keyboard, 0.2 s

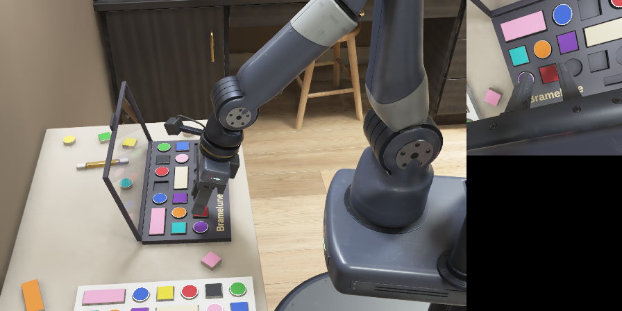R -72 731 752, -31 95 -2, -6 0 100, 37. Base. Camera 781, -1 64 77, 100 1 0

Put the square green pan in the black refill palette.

> a6 r5 w44 q1 l1
